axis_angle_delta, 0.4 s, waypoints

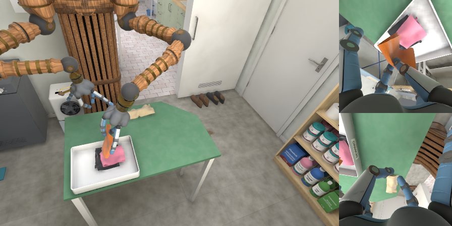R 427 -77 1026, 0 17 -99, -84 54 10, 19, tips 0 -19 179, 146 0 157, 0 19 178, -146 0 157. L 710 -7 1053, 0 -45 -89, -1 89 -45, 0, tips 0 4 181, 115 0 177, 0 -15 183, -115 0 177. Base. Camera 1384 2 1860, -64 31 -70, 35 93 9

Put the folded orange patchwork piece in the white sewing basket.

right position: 0.0 -0.1 0.0; thumb: 0.0 0.0 0.0; index: 0.0 0.0 0.0; middle: 0.0 0.0 0.1; ring: 0.0 0.0 0.0
left position: 0.4 -13.5 -3.4; rotation: -1.00 -0.02 -0.09 11.3; thumb: 0.0 -2.0 -1.1; index: 0.1 0.0 -0.1; middle: 0.0 3.2 -2.1; ring: 0.0 0.0 0.0
base: 0.0 0.0 0.0
